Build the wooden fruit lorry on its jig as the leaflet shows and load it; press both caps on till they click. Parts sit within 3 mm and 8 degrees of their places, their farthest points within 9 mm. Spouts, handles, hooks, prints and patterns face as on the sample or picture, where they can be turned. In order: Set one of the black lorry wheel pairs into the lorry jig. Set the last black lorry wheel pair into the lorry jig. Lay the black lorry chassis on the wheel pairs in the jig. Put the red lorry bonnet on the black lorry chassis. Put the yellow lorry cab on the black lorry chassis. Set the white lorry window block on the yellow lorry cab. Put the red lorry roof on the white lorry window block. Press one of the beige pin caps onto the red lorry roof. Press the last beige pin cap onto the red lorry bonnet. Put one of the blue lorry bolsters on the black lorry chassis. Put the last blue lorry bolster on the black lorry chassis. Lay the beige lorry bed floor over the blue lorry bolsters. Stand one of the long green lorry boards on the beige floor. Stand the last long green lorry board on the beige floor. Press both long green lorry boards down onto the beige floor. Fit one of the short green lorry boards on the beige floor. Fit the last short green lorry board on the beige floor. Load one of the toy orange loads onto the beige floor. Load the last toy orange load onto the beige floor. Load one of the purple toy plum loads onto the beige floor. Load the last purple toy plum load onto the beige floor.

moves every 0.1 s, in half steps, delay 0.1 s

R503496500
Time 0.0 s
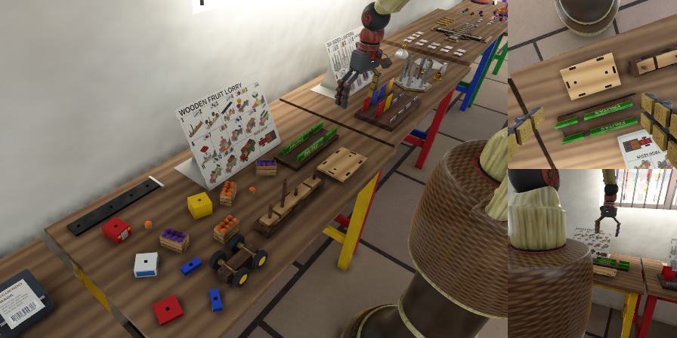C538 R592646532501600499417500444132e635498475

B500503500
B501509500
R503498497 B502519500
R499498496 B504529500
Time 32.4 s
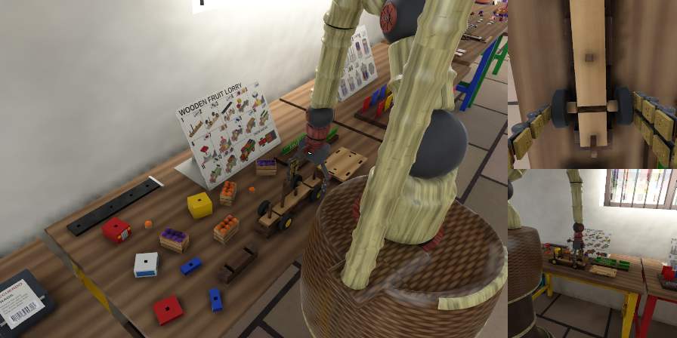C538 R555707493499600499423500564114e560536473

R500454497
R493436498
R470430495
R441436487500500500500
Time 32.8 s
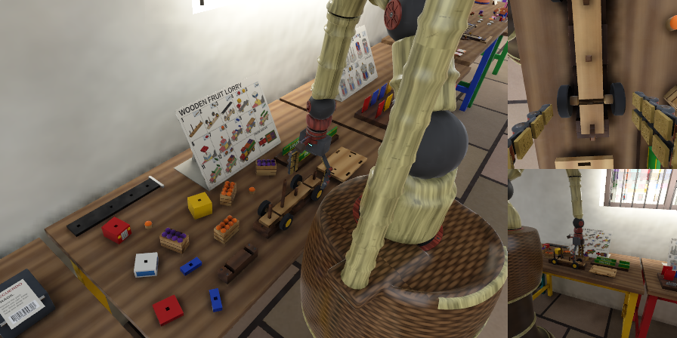C538 R554698493499600500423500564111e561529469

R406454482
R380474481
R369492478
R366500478
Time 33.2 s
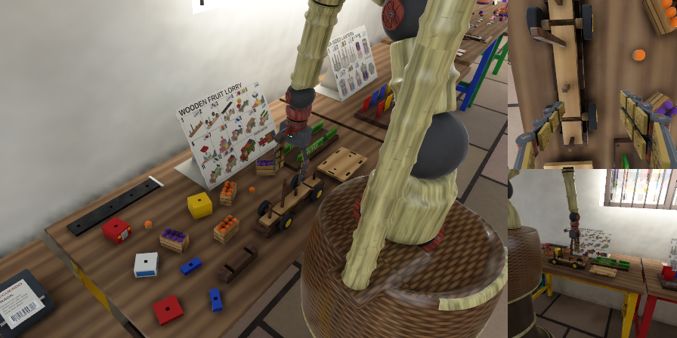C538 R534690490500600500423500564079e550521461

R368502477
R368502477
R369504475
R368504477
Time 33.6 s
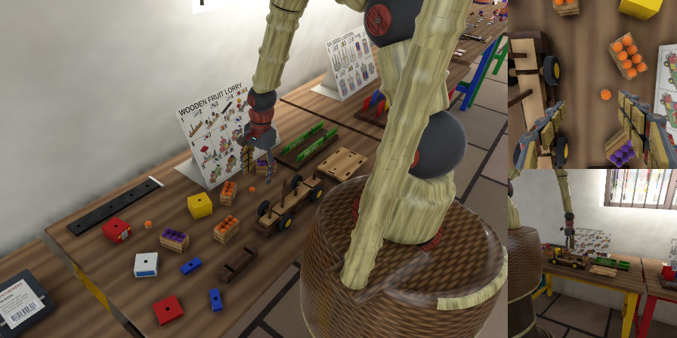C538 R508691486501600500423501564078e533524454

R368504479
R368504479
R368504479
R369504478
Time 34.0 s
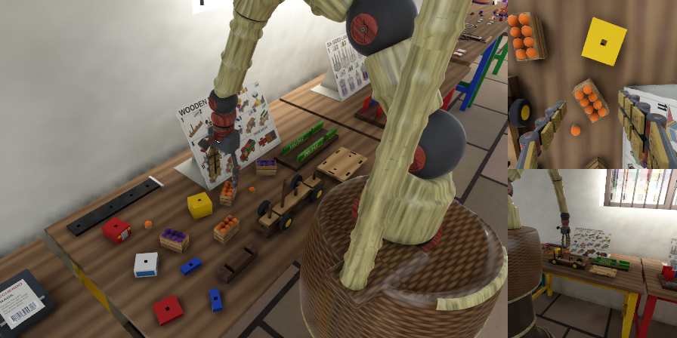C538 R481693481501600500423501564078e518529448

R368502479
R370504480
R369504481
R370504480
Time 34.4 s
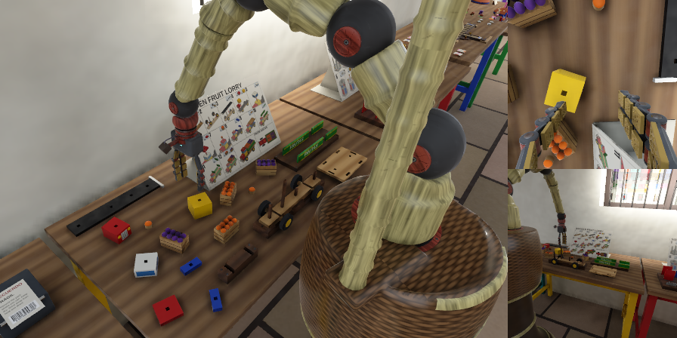C538 R454694477501600500423501564078e505537442

R369502481
R370502482
R369502484
R372504484
